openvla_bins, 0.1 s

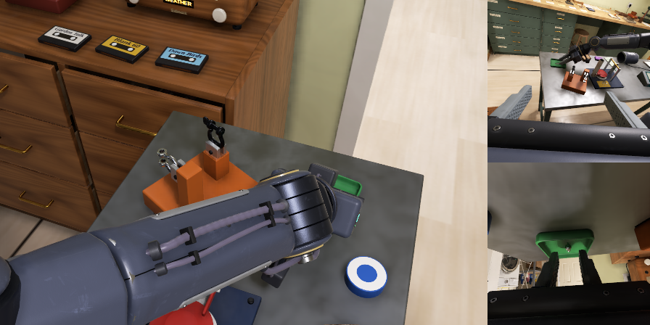R 114 46 686, 31 -1 95, -90 -33 29, 30. L -250 -352 665, 68 73 -8, -57 45 -69, 110. Camera 555, 3 -69 -72

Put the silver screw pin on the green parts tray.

128 126 126 128 128 128 69 128 128 128 128 128 128 255
